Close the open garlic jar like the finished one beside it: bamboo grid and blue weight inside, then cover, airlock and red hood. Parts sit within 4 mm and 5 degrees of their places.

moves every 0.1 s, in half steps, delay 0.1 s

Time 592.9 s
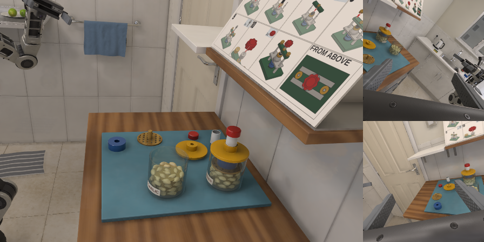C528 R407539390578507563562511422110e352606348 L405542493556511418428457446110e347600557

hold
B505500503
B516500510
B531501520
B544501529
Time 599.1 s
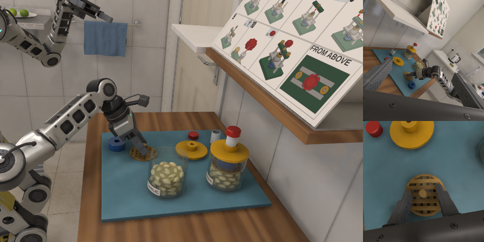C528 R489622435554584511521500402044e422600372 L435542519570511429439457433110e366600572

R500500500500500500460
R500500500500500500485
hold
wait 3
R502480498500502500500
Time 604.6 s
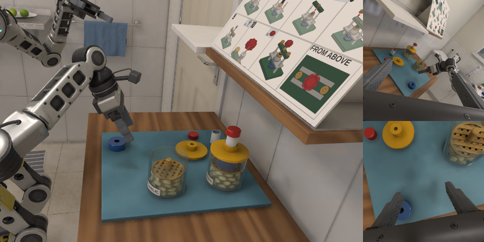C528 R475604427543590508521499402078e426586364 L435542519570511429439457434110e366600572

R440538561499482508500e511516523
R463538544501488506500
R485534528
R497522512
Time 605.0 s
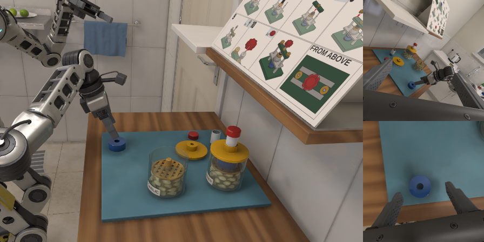C528 R465611438538592512531500405078e427589367 L435542519570511429439457434110e366599572

hold
hold
R500500500
R500504500
R506518503
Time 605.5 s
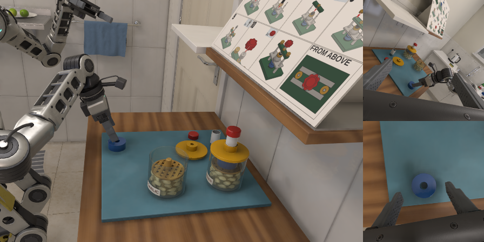C528 R464614440537592513531500405078e427591368 L435542519570511429439457434110e366600572

R515534504
R515536504
R512528503
R508518503
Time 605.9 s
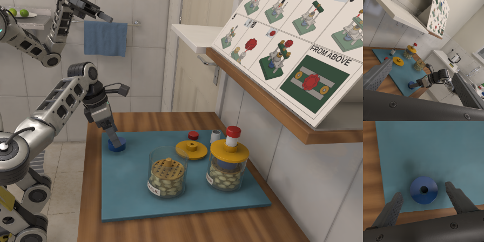C528 R467619441537592512531500405078e426592369 L435542519570511429439457434110e366600572

R504510502
hold
hold
R500500500500500500460
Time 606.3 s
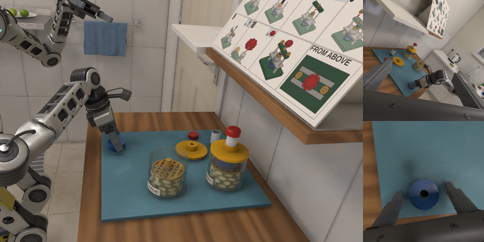C528 R468622441537592513531500405078e425593369 L435542519570511429439457434110e366600572

R500500500500500500460
R500500500500500500460
R500500500500500500490
R500500500500500500490
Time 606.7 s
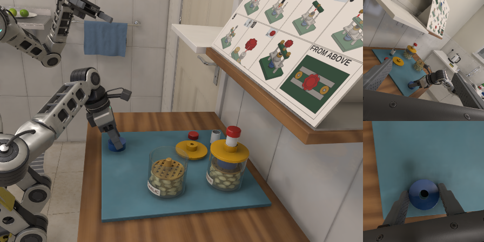C528 R468622441537592512531500405054e425593369 L435542519570511429439457434110e366600572

R500500500500500500490
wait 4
R504484496500502500500
R511466489500506500500
R529452471500510500500
R545446453500516500500
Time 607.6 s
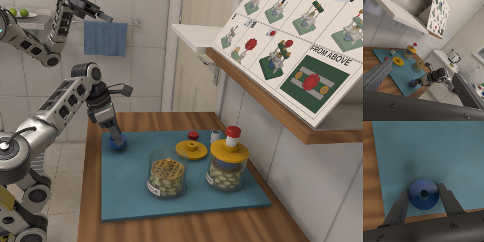C528 R470617439537592511528500404054e426592369 L435542519570511429439457434110e366600572

R554442440500518500500
R556444438500518500500
R557446435500520498500
R559450435498520498500
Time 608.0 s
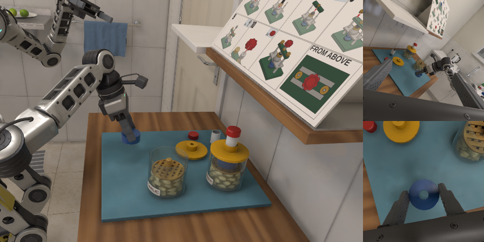C528 R483604424539592505513500401054e428583365 L435542519570511429439457434110e366600572

R559452435500518500500
R561456433500518500500
R563460431500520498500
R561466433500518498500
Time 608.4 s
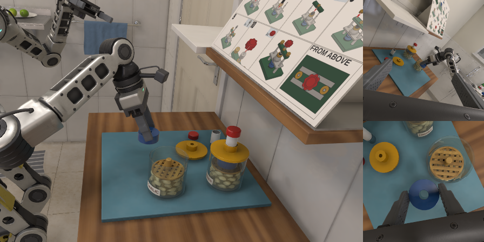C528 R495595411539592500500500400054e430579364 L435542519570511429439457433110e366600572

R556480438500516500500
R548498446498512500500
R531516466498506498500
R515526486
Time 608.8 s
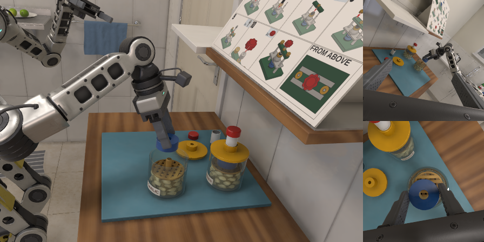C528 R507592398539592496490500401054e432575365 L435542519570511429439457433110e366600572

R504520496
hold
hold
hold
R500500500
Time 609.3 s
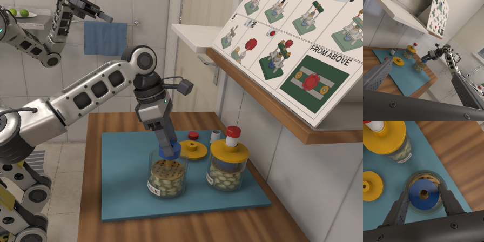C528 R508595397539592496489500401054e431576364 L435542519570511429439457434110e366600572

hold
R500502500
R500506502
R500516502
R500532502
R500538500
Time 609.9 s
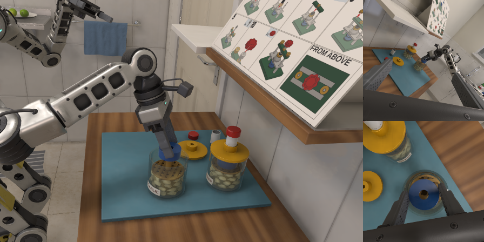C528 R508598398539592496490500401054e431577364 L435542519570511429439457434110e366600572

R498536498
R498528498
R500520500
R500512500
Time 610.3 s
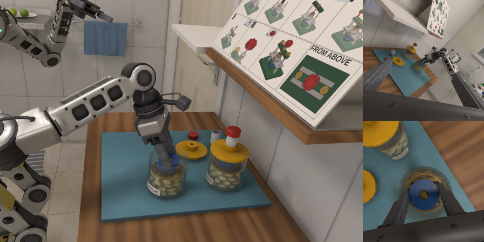C528 R508605397539592496490500401054e429579363 L435542519570511429439457434110e366600572

hold
hold
R500502500500500502510
R500502500500500502504
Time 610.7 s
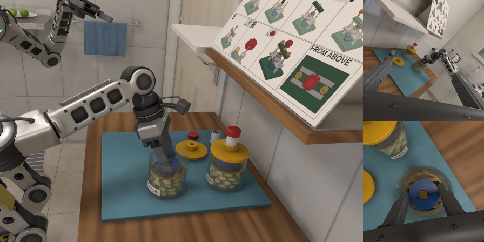C528 R508607397540592496489500401054e429579363 L435542519570511429439457434110e366600572

R500500500500500500500
hold
hold
hold
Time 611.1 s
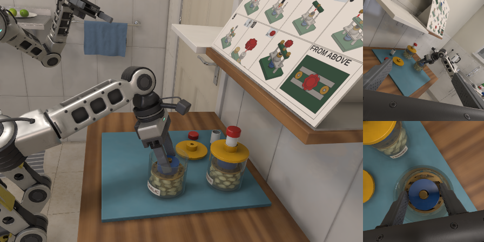C528 R508607397539592496490500401058e429579363 L435542519570511429439457434110e366600572

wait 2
R500478500
R500454500
R501446506500498498500
R504450516500496496500
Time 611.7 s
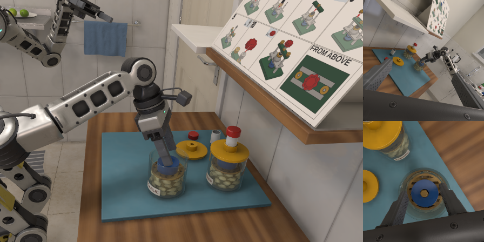C528 R508600397539592496490500401058e430578363 L435542519570511429439457434110e366600572

R507466544501490492500
R510488573501484490500
R512508591501482488500
R515524599500480484500
